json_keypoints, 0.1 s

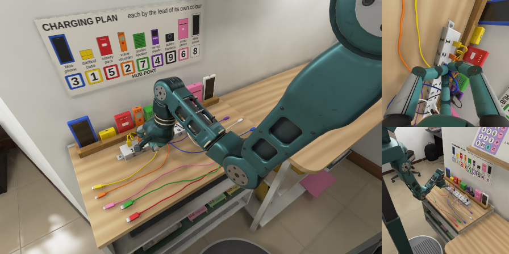R 499 126 89, 60 16 -78, 80 -21 57, 4, tips 0 -2 147, 12 7 151, -14 8 151. Base. Camera 10 283 592, 61 -42 -67, -55 -83 1
{"arm": {"points": [426.9, 107.5, 183.5, 489.3, 128.7, 82.5, 508.7, 123.5, 96.4], "thumb": [0.0, -2.4, 146.9], "index": [11.7, 6.7, 150.8], "middle": [-13.5, 7.8, 151.1]}, "base": [0.0, 0.0, 0.000]}

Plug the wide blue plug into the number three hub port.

{"arm": {"points": [437.8, 113.1, 173.2, 493.9, 122.2, 65.8, 524.8, 119.4, 88.5], "thumb": [0.0, 11.6, 136.9], "index": [-18.3, -10.3, 126.8], "middle": [17.5, -10.2, 127.1]}}
